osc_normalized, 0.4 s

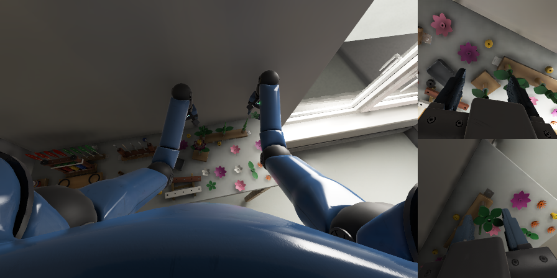R 626 -210 175, 0 0 -100, -51 -86 0, 49. L 547 130 167, 0 0 -100, 46 -89 0, 71. Base. Head 3 62. Camera 95 3 869, 47 2 -88, 5 -100 0

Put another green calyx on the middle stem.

[-0.066, 0.494, 0.128, -0.004, 0.004, 0.125, 0.05, 0.000, 0.000, 0.000, 0.000, 0.000, 0.000, -0.52, 0.000, 0.000, 0.000, 0.000, 0.000]
